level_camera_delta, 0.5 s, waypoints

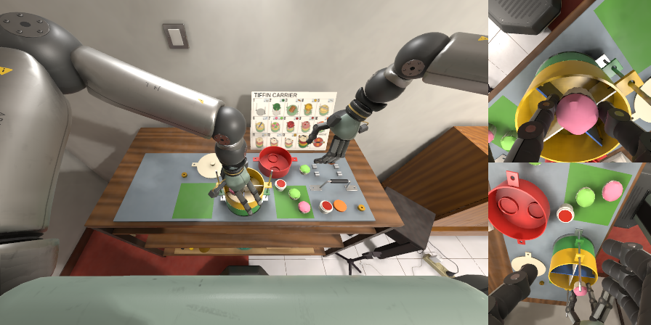R 243 413 375, -38 92 -3, 25 7 -97, 69, tips 0 -44 145, 23 42 147, 0 42 146, -23 43 147. L -29 525 283, 1 100 6, -70 -4 71, 39, tips 0 38 145, 23 -92 137, 0 -18 157, -23 -92 137. Base. Head 0 52. Camera 695, 0 79 61, 100 0 0

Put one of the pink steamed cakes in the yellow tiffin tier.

R500500500500500500501t500500500i500500500m500500500r500500500 L497508500500500500485t500497500i500500500m500504499r500500501 B500500500 E501500
